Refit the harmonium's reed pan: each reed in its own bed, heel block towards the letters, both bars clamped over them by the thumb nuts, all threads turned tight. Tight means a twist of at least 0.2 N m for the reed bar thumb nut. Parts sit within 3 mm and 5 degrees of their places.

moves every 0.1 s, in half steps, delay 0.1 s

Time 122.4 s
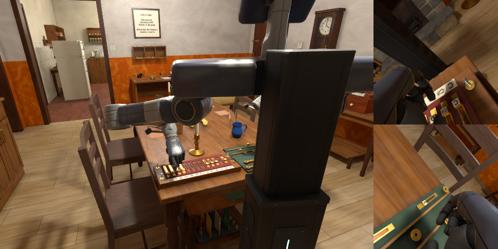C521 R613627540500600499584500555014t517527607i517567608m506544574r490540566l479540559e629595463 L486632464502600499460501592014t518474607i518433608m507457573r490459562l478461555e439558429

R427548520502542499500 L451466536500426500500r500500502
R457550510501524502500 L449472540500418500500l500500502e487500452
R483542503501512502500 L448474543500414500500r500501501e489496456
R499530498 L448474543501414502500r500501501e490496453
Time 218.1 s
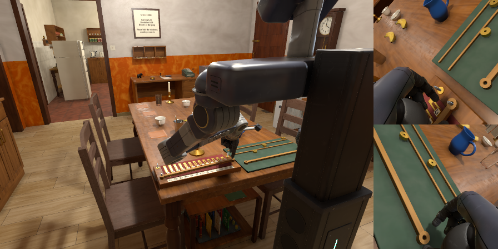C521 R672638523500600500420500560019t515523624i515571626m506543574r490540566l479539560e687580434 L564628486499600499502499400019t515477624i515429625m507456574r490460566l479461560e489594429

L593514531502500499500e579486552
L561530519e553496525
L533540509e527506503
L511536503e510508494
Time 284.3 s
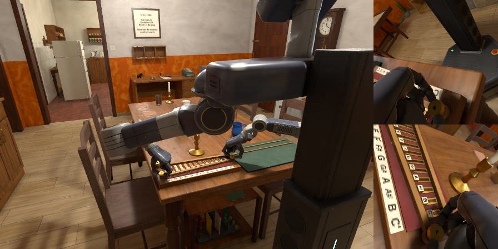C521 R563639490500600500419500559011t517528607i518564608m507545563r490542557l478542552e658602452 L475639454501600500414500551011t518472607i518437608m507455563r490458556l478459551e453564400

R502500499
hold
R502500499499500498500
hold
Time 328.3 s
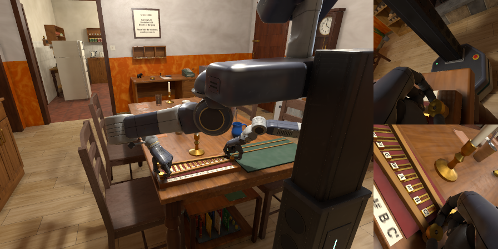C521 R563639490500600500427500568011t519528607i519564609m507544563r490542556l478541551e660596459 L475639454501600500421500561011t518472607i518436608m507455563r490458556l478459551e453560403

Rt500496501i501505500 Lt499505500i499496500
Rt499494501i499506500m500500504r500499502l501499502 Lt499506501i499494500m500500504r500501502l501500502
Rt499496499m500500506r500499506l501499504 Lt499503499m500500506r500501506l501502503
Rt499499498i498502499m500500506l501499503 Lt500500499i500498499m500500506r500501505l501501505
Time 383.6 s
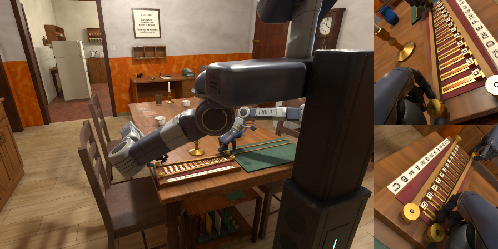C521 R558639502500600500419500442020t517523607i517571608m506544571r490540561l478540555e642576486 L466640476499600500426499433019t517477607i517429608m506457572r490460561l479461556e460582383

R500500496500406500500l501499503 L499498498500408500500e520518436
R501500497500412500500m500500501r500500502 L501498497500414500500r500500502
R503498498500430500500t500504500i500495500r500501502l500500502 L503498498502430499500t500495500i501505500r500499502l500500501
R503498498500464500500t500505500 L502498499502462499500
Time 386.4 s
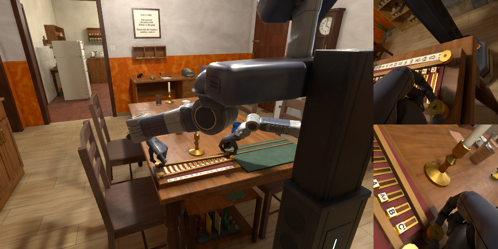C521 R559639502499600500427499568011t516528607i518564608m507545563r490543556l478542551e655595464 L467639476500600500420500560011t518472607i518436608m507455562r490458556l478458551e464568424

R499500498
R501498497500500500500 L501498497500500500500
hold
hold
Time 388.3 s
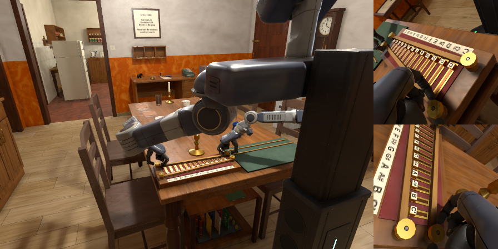C521 R558640502501600501400501499021t516522608i517570609m507544565r490542557l478541551e656579478 L467639476500600500400500503020t517478607i517430608m507456564r490459557l478460552e459573408

R501498497498408501500m500500506r500497504l501498506 L499498498502428499500m500500506r500500503l500500506
R501498497500400500500r500499505l501499504 L499498498500420500500r500500502
R500498496500390500500l500501503 L499498498500414500500m500501504e509526417
R500500496498388501500l501500502 L499500498500412500500r500500502
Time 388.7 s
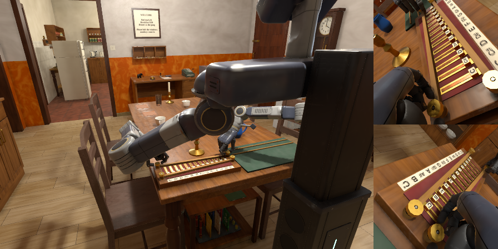C521 R558640501500600500433501425019t517523607i517571608m507543573r490540563l479539558e635575488 L467639476500600499419499441019t517477607i517430608m507456573r490460562l478461558e459581387

R501498497500402500500t501505499i501495500m500500501r500500502e394468523 L499500498500422500500t500495500i500505500m500500501r500500503e513514438
R501498497500446500500t501505500r500500501 L502498499502456499500
R502498499500484500500i500495500 L503496498
R504500500t499498500i500495500 Lt500498500i500505500
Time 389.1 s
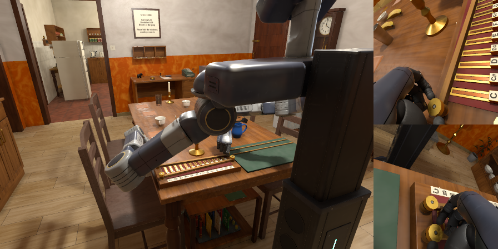C521 R557639501499600499484499401014t517526607i518566608m507543574r490540566l479539559e621571491 L466640476500600500453500412013t517473607i517433608m507456574r490460565l478461559e461583378

Ri500495500 Li501505500
Ri500498500 Lt500502500i500501500
Rt501504499i501496498m500500499r500500499 Lt501495497i501506497m500500499r500500499l501500499
Rt501512496i502491495m500500497r500500497l500500498 Lt501488494i502512493m500500497r500500497l501500497
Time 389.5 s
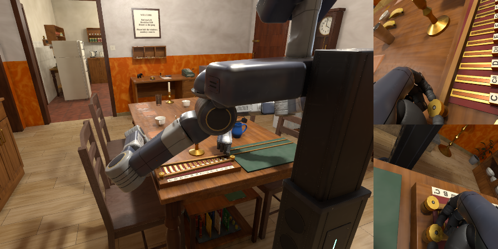C521 R557639501499600499484499401015t517524607i518563608m507543574r490540566l479539559e621571491 L466639476500600500453500412013t517474607i517435608m507456574r490460566l478461559e461583378

Rt502517493i503486491 Lt502484493i503516491
Ri503486492m500500497r500500497l501500497 Lm500500497r500500497
R503498498500514500500t502517493i503483491m500500497r500500497 L502498499501510502500t502484493i504517491m500500497r500500497l500500498
R504500500502556499500m500500497l501501497e557518491 L503500498501544502500m500500497l500500498
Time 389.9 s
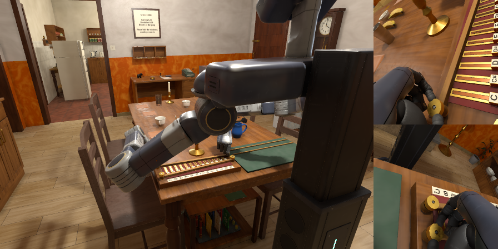C521 R557639501500600500483500402011t517528606i519563608m507544571r490540563l479539557e623571491 L466639476500600500452500413010t517471606i518436608m507456571r491460562l479460556e461583378

R504502500502596499500m500500497r500500497e597526480 L505500497500576500500m500500497r500500497l500499498
R506502499500612500500m500500497r500500497l500500498 L509500495498590501500m500500497r500500497l501499498
R506502499498610501500m500500497l500500498e603530459 L510500494500590500500
R505502497501602502500m500500497r500501498l500500498 L508500493499584498500t507485493i491516490m500500497r499499498l500499498
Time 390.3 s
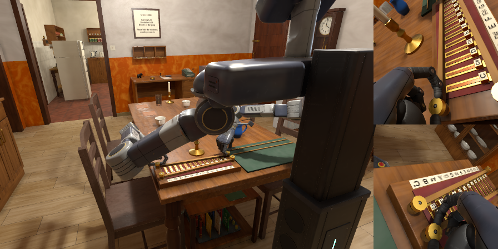C521 R557639502500600500423501437010t516528607i522563608m507544567r490540559l479539554e645577484 L466639476499600500412499452007t513470606i530438608m507456567r491460559l479460554e458578395

R505502497501596502500 L508500493499578498500
R506502494500590500500t503516492m500501498r500501498l500501499e552520462 L508500493500572500500t509485492i493518489m500500497l499499498e510472579
R503504494500584500500e534532458 L507500496500568500500i500518490m500499498r500499499e511472574
R502504492498582501500 L507500496499566498500e518478570
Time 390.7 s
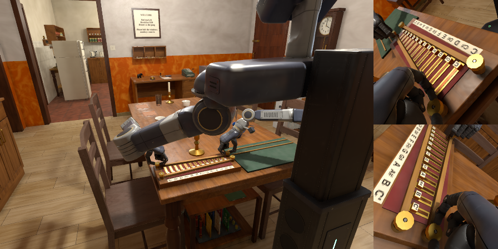C521 R558639502501600501400501503010t516528607i522563608m507544564r490541557l479540552e657582476 L467639476499600501400499507009t517470607i519435609m507456564r490459557l478458552e459572411

R502502492498582501500t504516492m500501499r499501499l500501499e500556454 L508500493499566498500e524482567
R501502493500584500500 L508500493499568498500t503485493i503517490r500499499e527484561
R501502493503572501500t503509496i499489494r500501500 L505500493499556498500t501491496i502510495e523488549
R499502494503538501500t500501500i500499500m500499501r501499500l500499501 L505500493499530498500t499499500i500501500r500501500
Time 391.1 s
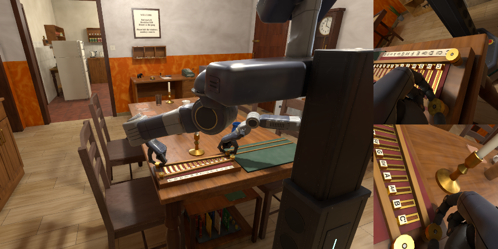C521 R559639502500600500421500561011t517528607i522563608m507545563r490541556l478541551e655594465 L467639476500600501416499554010t521471606i517436609m507455563r490458556l478458551e464568423

R497502495500512500500t499498500i500501500 Lt498501500i500498500r500501501
Rt500497500i501503500r500499500 Lt498502500i500497500
Rt500495501i500504500 Lt499503500i500496500
Rt500494500i499506500m500500502r500500502l501500501 Lt499505500i500494500m500501502r500500502l500501501
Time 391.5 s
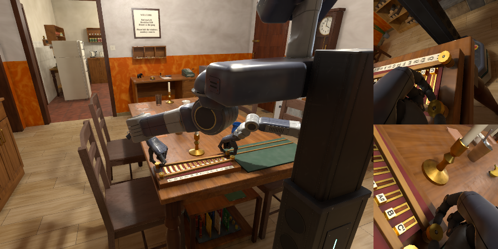C521 R559640502500600500428500569014t516526607i522565608m507544564r491540557l478540552e654596464 L467639475500600500420500560013t519473607i517434609m507455563r490459557l478458551e464568424

R501498497t501496499i498505499m500499506r500501504l501499504 Lt498505500i499496499m500501506r500500504l501501504
Rt501499499i497503500m500499507r500500505l500499503 Lr500501503l501503504
Rt501501499i497501499m500500506 Lt499500499m500500506r500501506l501501505
R502500499500482500500i497500500m500500504l500500502 L499498498501484502500m500500506l500500503
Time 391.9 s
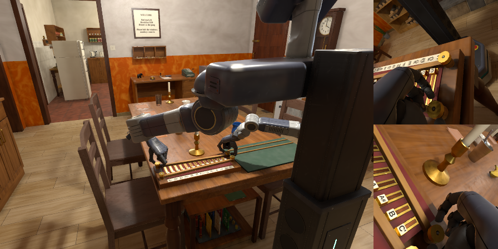C521 R558639502500600500428500569020t516522607i520571608m507543570r491541561l478539555e654596464 L468640475500600500420500560020t517478607i517429608m507456568r490460560l479461555e464568424

R499500498500446500500t500501500m500500503r499500502 L500498500499448503500t500499500r500500504l500500503
R499500498500422500500 L500498500500420500500l500501502
R502498499500418500500r500500502l500500502 L497498499500416500500m500500501r500500502l501501502e477522426
R500496500500420500500r500500502 L499498498500418500500
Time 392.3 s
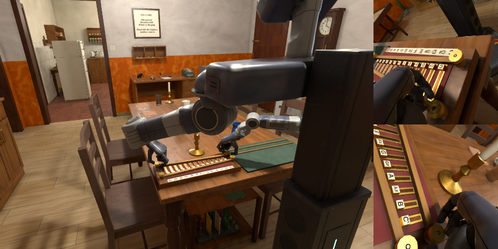C521 R558640501501600500408501539019t517523607i517571608m507543574r490540563l478539557e658587471 L467640476499600500404499529019t517477606i517429608m507456573r490460565l478461558e461571416

R497496499499420503500r500500502 L499498498502418499500e487526418
R499498498499420503500r500500502l501500501 L499498498502418499500m500500501
R499498498498416501500l501500501 L499500498500416500500
R498498497498412501500 L499500498500410500500e507528414
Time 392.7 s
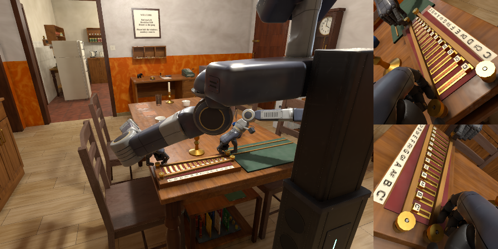C521 R558640502501600500404501471019t517523607i517571608m507543574r490540565l479539559e650578482 L467640476499600499409499459019t517477607i517429608m507457574r490460566l479461559e458579393

R500498496501408502500 L499498498500406500500
R501500497501408502500t500502500i500498500 L498498497500408500500t499498500i500502500e514518423
R501498497500436500500t501505500i500495500 L501496497502436499500t500495500i501505500
L503496498502474499500
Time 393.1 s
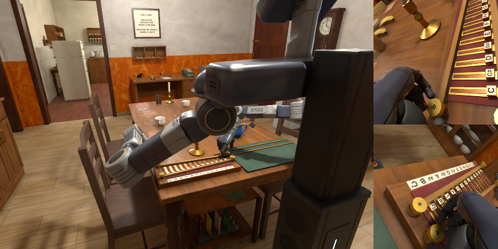C521 R557639501499600500443499418018t517524607i517570608m507543574r490540566l479539559e634574488 L466640476500600499455499411018t517477607i517430608m507457574r490460566l479461559e461582377

R503500498500496500500i501495500 L504498500i501505500
Rt500498500i501495500 Lt500498500i500505500
Ri501495500 Lt500503500i501505500
R501500497t500500499i500499499 Lt500501499i500501499
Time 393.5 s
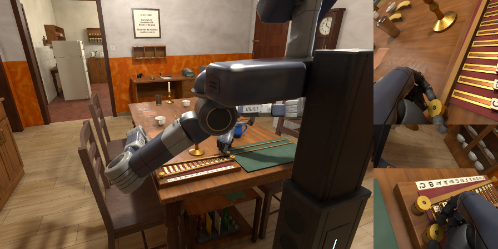C521 R558639501499600500448499415013t517526607i518564608m507543574r490540566l479539559e633574488 L466639476500600500461500408012t517473607i518436608m507457574r490460566l479461559e461583376

Rt501508497i501494496m500500499r500500498l500500499 Lt500494497i501507496m500500498r500499498l500499499
Rt501515494i502489493m500500497r500500497l500500497 L501500497t501486495i502512493m500500497r500500497l500500497
Rt502516493i503485492l501500497 Lt502484494i503515492m500500497
Rt501515494m500500497r500500497 Li503515492m500500497r500500497l501500497
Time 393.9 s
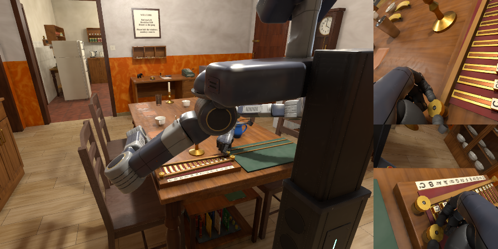C521 R558639501499600500447499415011t517527606i518563607m507543572r490540564l479539558e633574489 L466639476500600499460500408011t517472606i518436607m507456572r490460564l479461557e461583376

R502500499500512500500t501517493i503483492m500500497r500500497l501501498 L501500497500520500500t502484493i503517491m500500497r500500497
R503500498500526500500i502483491m500500497l500500498 L503500498500548500500m500500497l501499498
R505500497500534500500m500500497r500500497l500500498 L503500498501562502500i504518491m500500497r500500497l500500498e485484552
R503502498500536500500m500500497l500500498e535504489 L505500497500566500500m500500497l500500498
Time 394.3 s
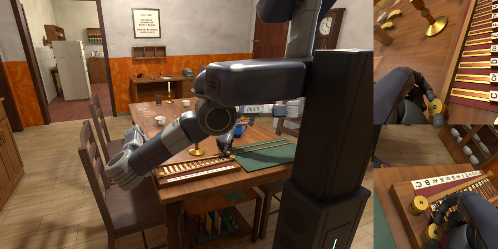C521 R557639501500600500437500423010t516528607i520563608m507543568r490540561l479540555e638576487 L466639476500600499440499420010t519471606i518436608m507456569r491460561l480460555e459581383

R502502499500538500500t503516492m500500497r500501497l500501498 L505500497500568500500
R500502500502538499500 L505502497500568500500i504518490m500500497r499499497l500499498
R500502500502538499500t504516492m500501497r500501498l500501498 L505502497500568500500
R500502500500538500500 L506502494500568500500e499474576
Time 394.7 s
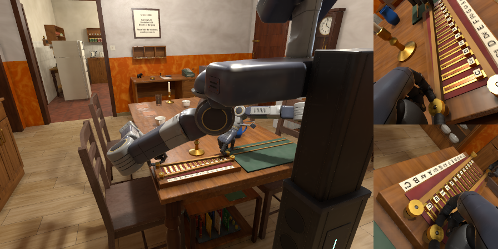C521 R558639501500600500418500443010t515528607i518563608m507543565r490541558l479540553e646577484 L466639476499600500409500459010t519471606i517436608m507456565r490460558l479460552e458577397

R501502502501538502500r499501498l500501499 L506502494500568500500t499484493m500499498r500499499l500499499
R502502499501538502500t504515493i502484492m500501499r499501499 L506502494500568500500t499486493i504516491
R502502499500528500500t502507497i501492497 L504502495497548499500t499493497i502508496m500500499
R500502500500514500500t500499500i501500500m500500501r501499501l500499500 L503502494497522499500t499500500i499500500m500501501r500501500l500501501
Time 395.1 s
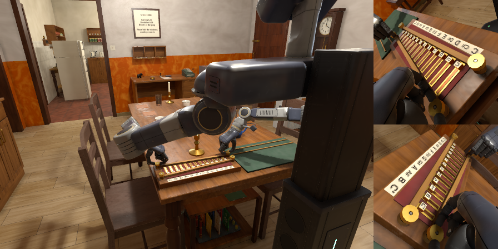C521 R558639501500600500406500467011t515528607i518563608m507545563r490542556l478541551e651579481 L467639476500600500400500506011t520472607i521436609m507455563r490459557l478459551e459572411

Rt500498500i500502500m500499501 L503502496500508500500t499502500i497499500
Rt500496501i500503500 Lt500504500i499497500
Rt500495501i500504500 Lt500505501i499496499
Rt501495500i500506500m500499503r500499502l500500502 Lt499506500i498494499m500500504r500500503l501500502
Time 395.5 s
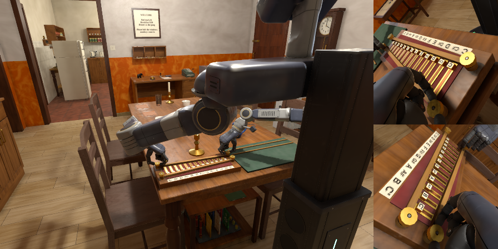C521 R558640502500600500404500470015t515525608i518566608m507544564r491541557l478540551e651579480 L467640476500600500401500511014t519474607i518434609m507457564r490460557l478460552e459572411

R502498499t501497499i499505500m500500506r499501504l501499503 Lt498502500m500500506r500501504l501502503
Rt502500499m500500506r499500505 Li499498500m500500506l501501505
Ri499501499m500500506r499499504l501499505 Lm500500506r500499504l500501503
Rm500500505r500498503 Lr500499504l500500502
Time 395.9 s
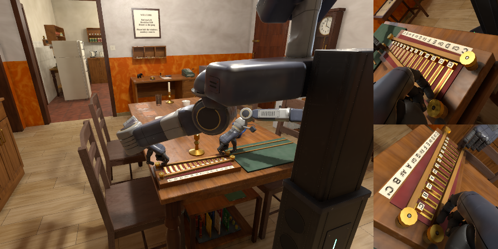C521 R558640502500600500404500471021t516522607i517571608m507544569r490541561l479539554e651579480 L467640476500600500401500512019t518477607i517429608m507457570r490461561l479461556e460572411

Rr500500502 L501498497500490500500l500500502
R502498499500494500500r500500502l500500502 L501498497500464500500m499500502r500500502
R501498497500488500500 L502498499501440502500r500500502l500500502e488516438
R501498497500486500500r500500502 L499498498501430502500
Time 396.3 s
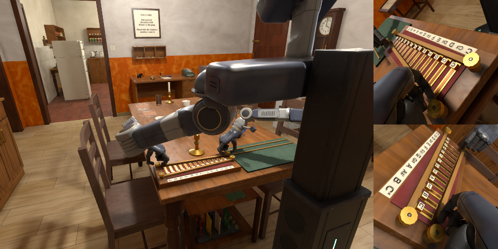C521 R558639502500600500405500468020t517522607i517571607m507544574r490540564l479539558e651579481 L467640476500600499400500493019t517477607i517429608m506457574r490460565l479461558e458574404

R501498497500486500500r500501501l500500501 L499498498502428499500
R502500499500488500500e489492509 L500498500502428499500e502522430
R502500499500490500500 L499498498500430500500
R501500497500494500500 L501498497500430500500
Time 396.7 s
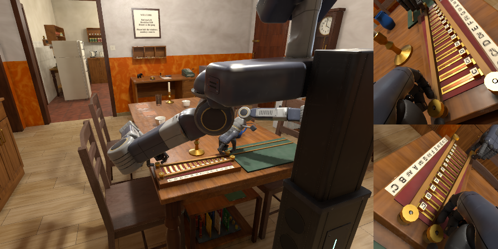C521 R558639502500600500409500458020t517523607i517571607m507544574r490540566l479539559e649578482 L466639476499600499419499441019t517477607i517429608m506457575r490460566l478461559e458579387

L501500497500430500500e511514441
L499498498500428500500
Rt501505499i501495500 L501498497500438500500t500495500i501505500
L502498499502466499500
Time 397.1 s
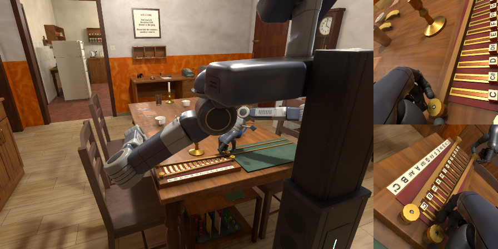C521 R558639501500600500410500457020t517523607i517571607m507544574r490540566l479539560e648578482 L466639476500600499461499408019t517477607i517429608m506457575r490460566l478461559e461582376

L502498499i501505500
Rt500498500i500495500 Li500505500
R502498499 Lt499503500i500505500
Ri500496500 Li500503500
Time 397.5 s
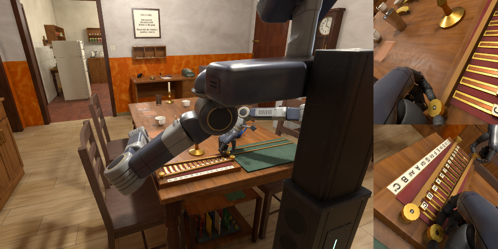C521 R558640502500600500410500457014t517526606i518566607m507544574r490540566l479539560e648578482 L466639476500600500470500405012t517473607i518435608m506457574r490460566l478461559e461582375

Rt500501500i500499500 Lt500497498i501504497m500500499r500500499
Rt500508498i501493497m500500499r500500498l500500498 Lt501489496i502510494m501500497r500500497l501499498
Rt501514495i502488493m500500497r500500497l501500497 Lt502483493i503515491l501499497
Rt501516494i503485492 Li503515492m500500497r500500497
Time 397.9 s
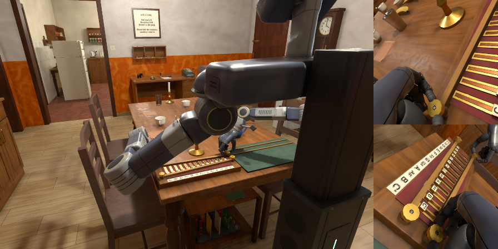C521 R558639502500600500410500457011t517527606i518563608m507544573r490540564l479539558e648578482 L466640476500600500469500405010t517472606i518436607m507457572r490460564l479461557e461582375

R502500499500506500500m500500497r500500497l501501497 L501498497500506500500t502484493i503517491m500500497r500500497l501500498
R502500499500524500500t502517493i504483491m500500497r500500497 L502498499500524500500m500500497r500500497l500500498
R502500499500542500500m500500497l500500498 L503500498501542502500m500500497r500500497l500500498e487488530
R503500501500550500500m500500497r500500497l500500498 L504500500500550500500m500500497r500500497l500500498
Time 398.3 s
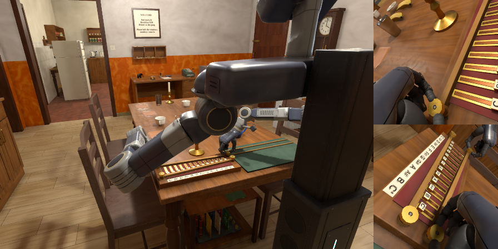C521 R558639501500600500404500473011t515528607i518563608m507544569r490540561l479540555e652578480 L466639476500600500454500411010t520471606i518436608m506457568r490460560l479460555e460581378

R503502501500544500500t503511495i503488494m500500499r500500499 L506500499500546500500t499490496i502512494m500500499r500500499
R503502501501526502500t501502499i500497499m500500501r500500501l500500501e513496495 L508500498500526500500t498498499i501503499m500500501r500500501l500500501
Rt501499500i500501500m500500502 L505500497500510500500t497501500i500499500m500500502
Rt501497501i499502500 Lt498503501i500498500
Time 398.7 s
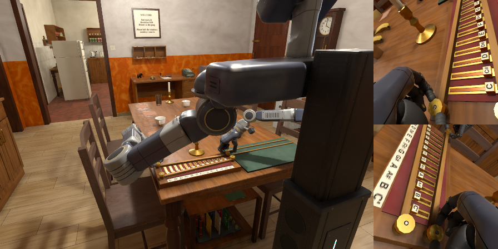C521 R558639502500600500400500493011t514528607i518564608m507544568r490540560l479540554e656578479 L466639476500600500436500423010t521472606i517435608m506457568r491460560l479460554e459580382

Rt500495500i499503500 Lt498504500i499497500
R499500498t500494501i499506499m500500501 Lt498506501i499494499m500500501r500500501
Rt501496499i499506499m500500503r500500502l500500502 Lt498504499m500500503r500500502l500500502
Rt502499499i500504499m500500504 Lt499501499i500497499m500500504
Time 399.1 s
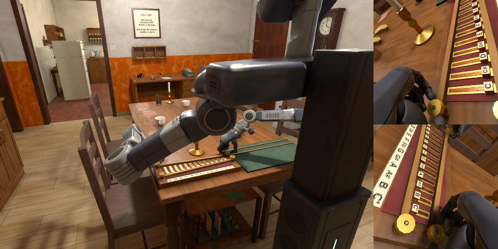C521 R558640502500600500400500494020t515522607i517570608m507544570r490540562l479540556e656578479 L466640476500600500435500424019t518478607i517430608m506457570r491460561l478460555e459580383

Rt502501499i500501500r500500502l500500503 Lt499499499m500500504r500500502
R503496498m499500502r500500502 L502496499t499499500r500500502l500500502
R502488499r500500502 L502486499
R502476499500502500500m500500501r500500502l500500501 L503474496t500501500m500499501r500500502
